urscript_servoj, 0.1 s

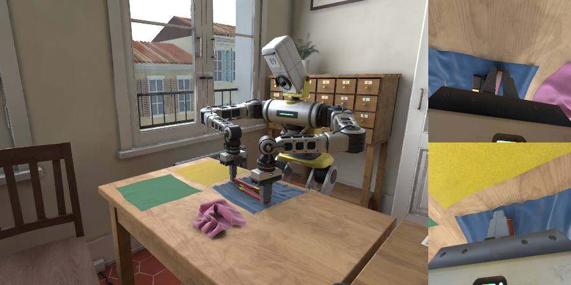R joints 86 25 -96 98 86 -83 -6, 430 -64 764, 0 0 -100, -98 19 0, 0. L joints 82 34 -89 85 84 -86 -50, 502 164 763, 0 0 -100, 98 -19 0, 14. Torso joints 274. Base. Camera 1269 690 1210, -67 -70 -24, -72 69 -1
servoj([1.5071, 0.4433, -1.6686, 1.7096, 1.4959, -1.4529, -0.1054]) # right
rq_move(255) # right
servoj([1.4351, 0.5984, -1.5491, 1.4777, 1.4666, -1.5070, -0.8764]) # left
rq_move(223) # left
set_torso([0.274])
set_base([0.000, 0.000, 0.0000])

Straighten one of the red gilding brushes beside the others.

servoj([1.4643, 0.6019, -1.5296, 1.4866, 1.4877, -1.5449, -0.8743]) # left
rq_move(238) # left
